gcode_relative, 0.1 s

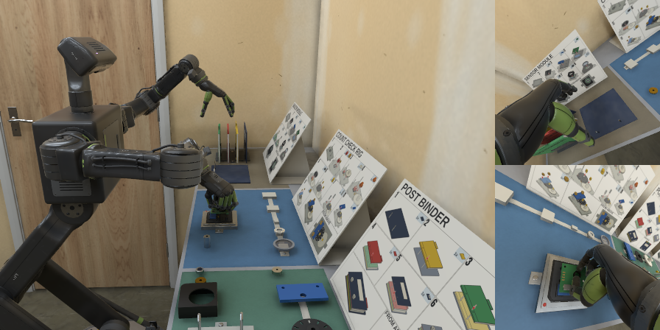R 433 -55 37, 0 0 -100, 93 -37 0, 5, tips 17 33 106, 18 60 108, 6 45 63, -10 43 56, -22 42 51. L 413 384 264, 1 0 -100, -100 0 -1, 96, tips 15 12 123, 21 -106 124, 4 -106 125, -13 -107 122, -28 -104 102. Base. Camera 446 -1166 565, 6 95 -32, 100 -6 1

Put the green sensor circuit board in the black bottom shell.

T1 G91 G1 X-0.2 Y0.4 Z-1.0 A0.8 B-0.1 C0.3 S0.0
